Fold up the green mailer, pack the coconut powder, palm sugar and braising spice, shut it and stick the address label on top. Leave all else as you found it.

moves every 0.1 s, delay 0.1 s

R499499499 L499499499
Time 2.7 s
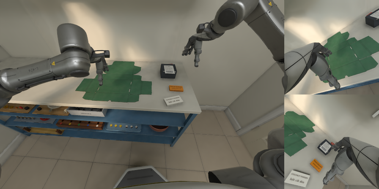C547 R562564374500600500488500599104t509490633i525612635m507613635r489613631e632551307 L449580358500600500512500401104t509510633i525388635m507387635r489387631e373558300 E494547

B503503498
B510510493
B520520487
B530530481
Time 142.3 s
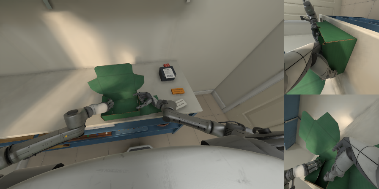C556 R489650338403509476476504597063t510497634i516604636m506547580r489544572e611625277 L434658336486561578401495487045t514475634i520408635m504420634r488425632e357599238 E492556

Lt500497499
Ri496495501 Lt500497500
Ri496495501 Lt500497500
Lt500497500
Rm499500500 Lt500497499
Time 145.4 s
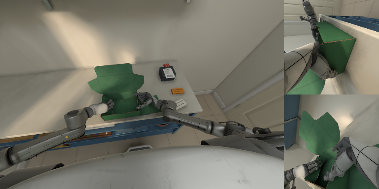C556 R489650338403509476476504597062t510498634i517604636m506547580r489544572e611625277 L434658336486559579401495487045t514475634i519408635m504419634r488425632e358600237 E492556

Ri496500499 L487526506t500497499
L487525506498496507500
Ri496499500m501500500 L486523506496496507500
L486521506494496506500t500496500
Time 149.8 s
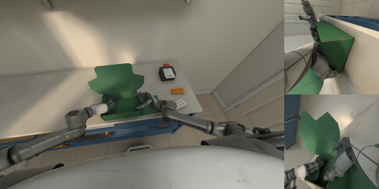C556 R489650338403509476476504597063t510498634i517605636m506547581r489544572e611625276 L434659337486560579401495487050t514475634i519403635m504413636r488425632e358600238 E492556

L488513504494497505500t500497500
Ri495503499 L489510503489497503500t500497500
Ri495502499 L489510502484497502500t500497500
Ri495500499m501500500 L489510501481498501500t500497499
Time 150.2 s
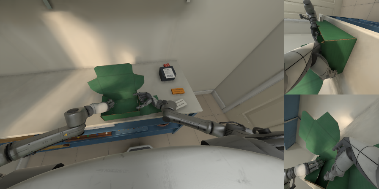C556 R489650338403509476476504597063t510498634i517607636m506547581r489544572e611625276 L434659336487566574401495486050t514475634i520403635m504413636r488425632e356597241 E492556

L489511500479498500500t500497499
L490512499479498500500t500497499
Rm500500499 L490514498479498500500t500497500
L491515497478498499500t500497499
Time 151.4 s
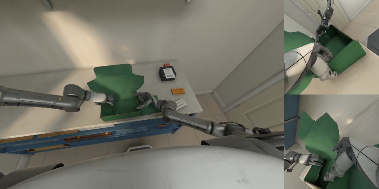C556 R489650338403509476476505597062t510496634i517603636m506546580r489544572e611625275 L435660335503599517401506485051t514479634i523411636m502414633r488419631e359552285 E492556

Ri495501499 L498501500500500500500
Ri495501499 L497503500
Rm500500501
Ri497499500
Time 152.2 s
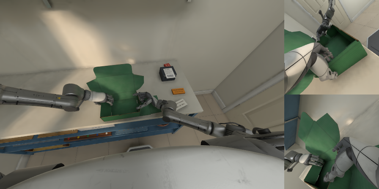C556 R490650337403509476476504597064t509494633i514603636m507547581r489544572e612625274 L435659335504598517401507484049t514480634i525414636m505416636r489421631e360550284 E492556

Ri499500500
Ri499500500
Ri500499500
Ri500499500
Ri500501500
Ri500501500m501500500
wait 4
Rm500500499
hold
Ri499501500
hold
Rm500500501
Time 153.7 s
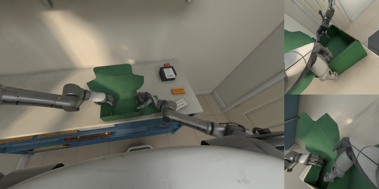C556 R490650337403509476476505597065t509495633i517604636m507547580r489544572e612625274 L435659335504598517401507484049t514480634i525414636m505416636r489421631e360550285 E492556

hold
Ri499500499
Ri499501499
Ri499502499m499500500
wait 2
Ri499501500
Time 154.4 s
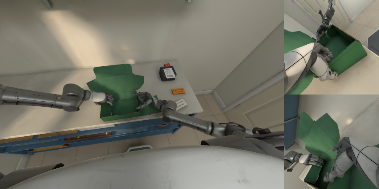C556 R490650337403509476476505597065t510495634i517605636m506547580r489544572e612625274 L435659335504598517401507484049t514480634i525414636m505416636r489421631e360550285 E492556

hold
Ri499500500
Rm501500500
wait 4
Rm500500499
hold
hold
Rm499500500
hold
hold
hold
Rm500499501
Ri498500500
hold
hold
hold
Ri499501499m501501500
hold
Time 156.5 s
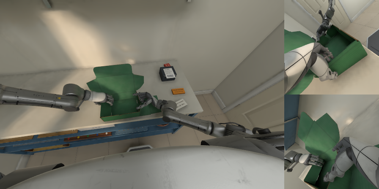C556 R490650337403509476476505597065t509495634i516605636m506546581r489544572e612625274 L435659335504598517401507484049t514480634i525414636m505416636r489421631e360550285 E492556

hold
hold
hold
Ri499501500
Ri499500500 Lt501491499m501508499
hold
Rm499500500
Ri499500500
hold
hold
Ri499499500
hold
hold
Ri499500500
Rm501500500
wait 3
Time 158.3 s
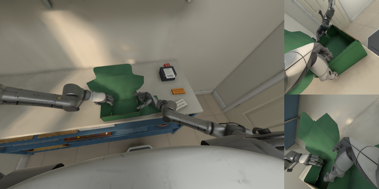C556 R490650337403509476476505597065t510495634i517604636m507547580r489544572e612625274 L435659335504598517401507484049t514480634i525414636m505416636r489421631e360550285 E492556

Ri499500500
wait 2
Ri499500500
Rm499500499
Ri499501500m499500500
Ri499501499
hold
Ri499501499
hold
Ri499501500m501500500
hold
Ri499500500
hold
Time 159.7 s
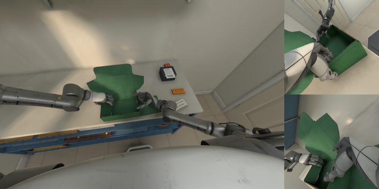C556 R490650337403509476476505597064t510495634i517604636m507547580r489544572e612625274 L435659335504598517401507484049t514480634i525414636m505416636r489421631e360550285 E492556

hold
hold
Ri499500500
hold
Rm499500500
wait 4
Rm500499500
hold
hold
hold
Rm501500500
hold
Rm500501500
Rm500501500
Ri498501500
hold
hold
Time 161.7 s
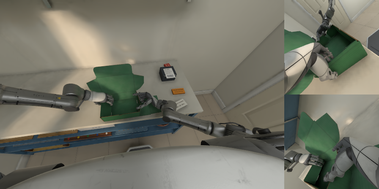C556 R490650337403509476476505597065t510495634i516605636m507547580r489544572e612625274 L435659335504598517401507484049t514480634i525414636m505416636r489421631e360550285 E492556

Ri499500499
Ri499501499
Ri499502499
hold
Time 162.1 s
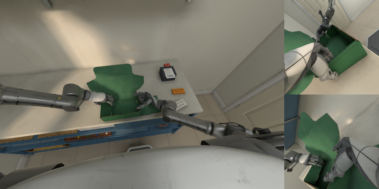C556 R490650337403509476476505597065t510495634i516606636m506547580r489544572e612625274 L435659335504598517401507484049t514480634i525414636m505416636r489421631e360550285 E492556

hold
hold
Rm499499500
Ri499501500
Ri499500500
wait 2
Ri499501499
Rm501501500 Lt502491499
Lt502491499
L501502497502500500500t502491499
Ri499501500 L501500496508499498500t502491499
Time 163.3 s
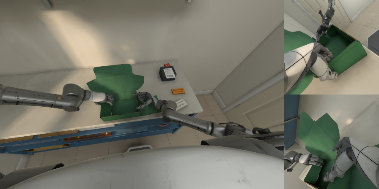C556 R490650337403509476476505597065t510495634i517604636m507547580r489544572e612625274 L435659335504598517401507484049t514480634i525415636m505416636r489421631e360550285 E492556

R500502499499500499500i499500500 L499497496514497497500t503490499i500505499m501507500
R500502499498500499500i498500500 L498495496516497496500t503488499r500501500
R501502499496500499500i498500500 L498493496517497496500t503487498i500505499
R502503500495500499500i498499500 L499492497517497496500m500505499
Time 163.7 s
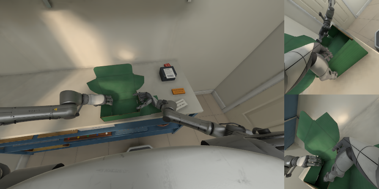C556 R490650337403509476476506597065t510495634i517604636m507547580r489544572e613626273 L435658334508594534402514483045t514479634i525416635m506419637r489421631e353566267 E492556

R501503499t501505501i499496500 L500493497517496496500t502492499
R501504498t501506500i498497499 L500493497517496495500t502495500i500503500m500503499
R501504497498500500500 L499493497517497495500t501497500i500502500m500501499
R501504497t500501500i497501499 L500493497517497496500t501498500
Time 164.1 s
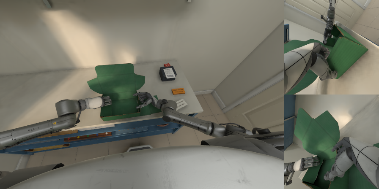C556 R490650337403509476476509597058t510500634i519600636m507547580r489544572e612626273 L435655334511583555404524483041t514477634i525417635m506422636r489421631e352583246 E492556

R501504497t500511501i498490500m500500499r500500498 L500495498514497497500t500499500i499500500m500501500
Rt501521500i499480500m500500496r500500497 L499497499t500499500
R501504498t501519500r500500497 L500498500t500499500
R501503498t499506500i498497500m500500497r500500497 Lt500499500i500501500
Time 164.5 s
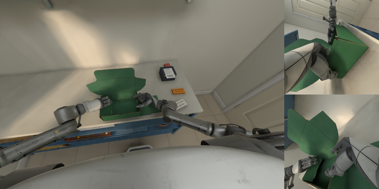C556 R490651336403509476477510597035t513515635i518585636m507548577r489544569e612626272 L434653334511574567406529484043t514479634i524416635m506423635r489421631e356595232 E492556

Rt498495500i498507500m500500497r500500497
R501502497t497491500i498510500m500500497r500500497
Rt498491500i498510500m500500497r500500497 Lt500499500
Rt498492499i498509499m500500497r500501498 Li501501500
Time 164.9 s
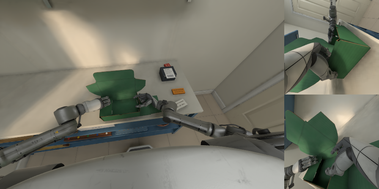C556 R490651336403509476477510597039t512513635i518588637m507548574r489544565e613626272 L435653334511573567406529484044t513480634i524416635m506423635r489421631e356595232 E492556

Rm500500499r500501500
Rt499494499i499506499m500500502r500501502 Lm500499500
Rt499494500m500500503r500500503
Ri498506500m500500504
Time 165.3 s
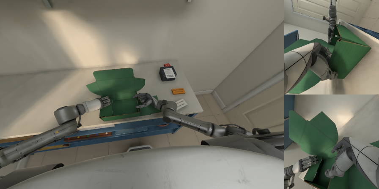C556 R490651336403509476476510597046t512509634i518593636m507548573r489545565e613626272 L435653334511573567406529484045t513481635i525416635m506422635r489421631e356595232 E492556

Rr500499502
Ri498504499m500500503r500499502 L501499499
hold
Rt499500499i498500499m500499500
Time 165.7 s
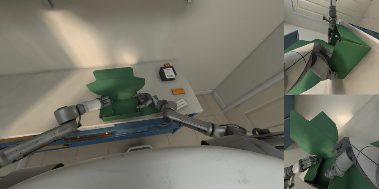C556 R490651336403509475476511597049t511506635i518596636m507547577r489544568e613626272 L435653334511573567406529484046t513481635i525416635m506422635r489421631e356595232 E492556

Rt500499500i498501500m500500499r500501499
Rt499497500i498503500
hold
Rt499496499i498504499m500500501r500500501
Rr500499501 L501503500
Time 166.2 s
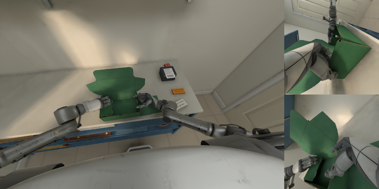C556 R490651336403509475476511597049t511506635i518596637m507547577r489544568e613626272 L435653334511573567406529484046t513481635i525416635m506422635r489421631e356595232 E492556

Rt499499499i498501499 L502507500500500501500t501495499m500501500
Rt499498500i498502500m500500499 L504509501500500502500t502485497i499506499m500504499r500501500
L503509501500500502500t502475494i499512498m500506498r500502500
Rt499497500i498503499 L502508500501500504500t503469491i499516497m500508497r500504499
